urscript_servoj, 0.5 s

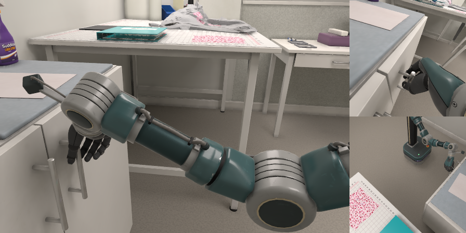R joints 50 11 -2 66 -24 -87 85, 731 -348 764, 43 2 -90, 6 -100 0, 9, tips 15 34 125, 21 56 126, 4 60 125, -12 56 122, -28 58 109. Torso joints 510. Camera 456 111 1079, 11 -91 -41, -99 -12 2
servoj([0.8758, 0.1953, -0.0433, 1.1532, -0.4250, -1.5218, 1.4891])
rq_move(232)
set_thumb([0.015, 0.034, 0.125])
set_index([0.021, 0.056, 0.126])
set_middle([0.004, 0.060, 0.125])
set_ring([-0.012, 0.056, 0.122])
set_little([-0.028, 0.058, 0.109])
set_torso([0.510])

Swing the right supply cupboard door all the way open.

servoj([0.8152, 0.2079, -0.0276, 1.2660, -0.4085, -1.5609, 1.4517])
rq_move(255)
set_thumb([0.016, 0.047, 0.122])
set_index([0.020, 0.046, 0.124])
set_middle([0.004, 0.054, 0.125])
set_ring([-0.012, 0.049, 0.122])
set_little([-0.028, 0.052, 0.109])
